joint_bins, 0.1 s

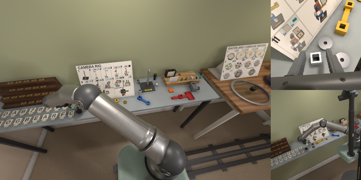R joints -49 62 14 64 -52 81 131, 495 437 74, 40 -54 -74, -79 -61 2, 42. Torso joints 534. Base. Camera 8 137 721, 64 -11 -76, -17 -99 0

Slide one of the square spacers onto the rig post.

128 128 128 128 128 128 128 97 128 128 128 128
